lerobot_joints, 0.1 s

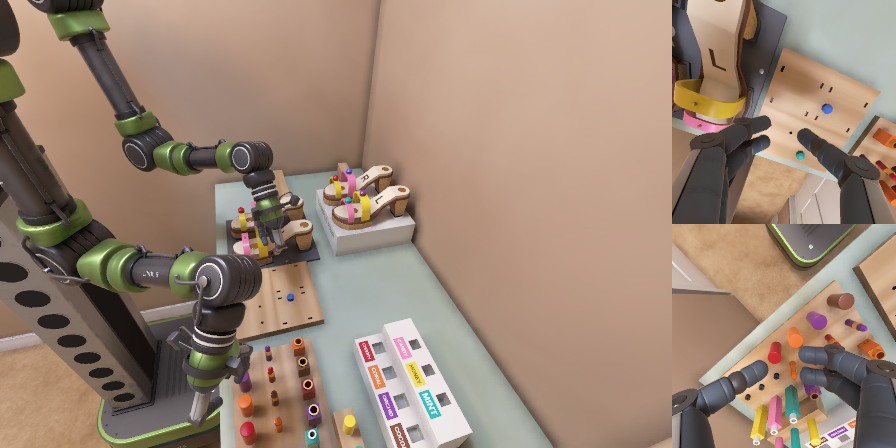R joints 37 -7 115 -41 -103 -103, 302 -473 948, 0 0 -100, 58 81 0, 28, tips 0 -24 129, 12 22 130, -12 22 131. L joints -41 10 97 21 -73 147, 434 -130 953, 0 1 -100, 29 -96 -1, 28, tips 0 23 146, 12 -22 147, -12 -22 146. Torso joints 735. Base. Camera 389 -747 1539, 25 72 -64, 96 -29 5
{"right_j1.pos": 36.6, "right_j2.pos": -7.1, "right_j3.pos": 115.2, "right_j4.pos": -41.3, "right_j5.pos": -103.5, "right_j6.pos": -102.7, "right_grip.pos": 23, "right_thumb_x.pos": 0.0, "right_thumb_y.pos": -23.6, "right_thumb_z.pos": 129.3, "right_index_x.pos": 11.5, "right_index_y.pos": 21.9, "right_index_z.pos": 130.3, "right_middle_x.pos": -11.5, "right_middle_y.pos": 22.0, "right_middle_z.pos": 130.6, "left_j1.pos": -40.5, "left_j2.pos": 9.5, "left_j3.pos": 97.3, "left_j4.pos": 20.9, "left_j5.pos": -72.9, "left_j6.pos": 147.4, "left_grip.pos": 22, "left_thumb_x.pos": 0.0, "left_thumb_y.pos": 23.0, "left_thumb_z.pos": 145.6, "left_index_x.pos": 11.5, "left_index_y.pos": -22.4, "left_index_z.pos": 146.6, "left_middle_x.pos": -11.5, "left_middle_y.pos": -21.7, "left_middle_z.pos": 146.4, "t1.pos": 734.9, "forward.pos": 0.0, "left.pos": 0.0, "turn_left.pos": 0.0}

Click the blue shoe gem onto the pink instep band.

{"right_j1.pos": 36.6, "right_j2.pos": -7.1, "right_j3.pos": 115.2, "right_j4.pos": -41.2, "right_j5.pos": -103.5, "right_j6.pos": -102.7, "right_grip.pos": 23, "right_thumb_x.pos": 0.0, "right_thumb_y.pos": -23.7, "right_thumb_z.pos": 128.8, "right_index_x.pos": 11.5, "right_index_y.pos": 22.3, "right_index_z.pos": 130.3, "right_middle_x.pos": -11.5, "right_middle_y.pos": 21.9, "right_middle_z.pos": 130.7, "left_j1.pos": -44.7, "left_j2.pos": 18.3, "left_j3.pos": 81.5, "left_j4.pos": 20.0, "left_j5.pos": -65.3, "left_j6.pos": 147.9, "left_grip.pos": 22, "left_thumb_x.pos": 0.0, "left_thumb_y.pos": 23.6, "left_thumb_z.pos": 145.5, "left_index_x.pos": 11.5, "left_index_y.pos": -22.5, "left_index_z.pos": 146.6, "left_middle_x.pos": -11.5, "left_middle_y.pos": -21.8, "left_middle_z.pos": 146.3, "t1.pos": 734.8, "forward.pos": 0.2, "left.pos": -0.1, "turn_left.pos": 0.0}
